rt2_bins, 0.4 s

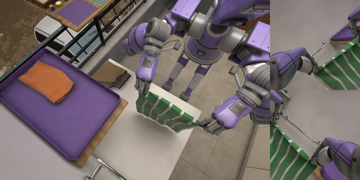R 559 -114 1235, 35 11 -93, 90 22 37, 0, tips 13 39 125, 20 52 126, 4 51 126, -12 47 122. L 557 129 1246, 36 -11 -93, -90 22 -37, 0, tips 14 -45 125, 22 -49 125, 2 -49 127, -13 -47 122. Base. Camera 762 -18 1739, -33 -24 -92, -56 83 -1

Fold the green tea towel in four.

0 156 137 131 128 128 128 255 128 128 128 128 128 128 128 128 128 128 128 128 157 137 134 128 128 128 255 128 128 128 128 128 128 128 128 128 128 128 128 128 128 128
